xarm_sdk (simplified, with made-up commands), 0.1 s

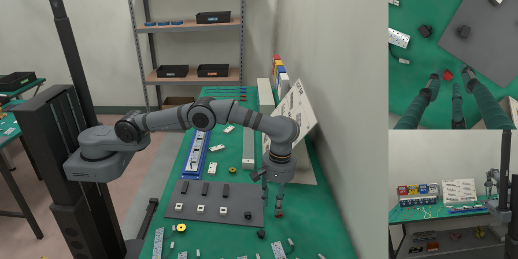R 717 -96 45, -1 0 -100, -97 25 1, 39. Base. Camera 600 -778 734, -17 85 -50, 98 16 -7
arm.set_servo_cartesian([716.8, -96.3, 45.5, 179.6, -0.3, -104.5])
arm.set_gripper_position(261)
base.move(0.0, 0.0, 0.0)

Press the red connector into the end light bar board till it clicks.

arm.set_servo_cartesian([722.9, -98.7, 45.1, 180.3, -0.1, -104.4])
base.move(0.0, 0.1, 0.0)
